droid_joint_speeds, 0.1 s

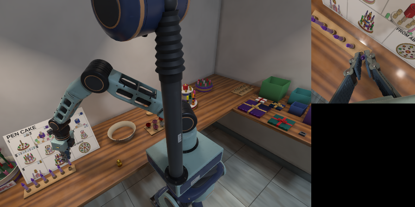R joints -60 47 -13 88 17 27 -10, 442 499 107, 22 23 -95, 75 -66 1, 11. Torso joints 377. Base. Camera -355 355 773, 72 -44 -53, -57 -81 -11

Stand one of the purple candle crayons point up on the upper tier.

[0.10, -0.37, -0.12, 0.59, 0.01, -0.20, 0.08, 1.00, 0.000, 0.000, 0.000, 0.00]
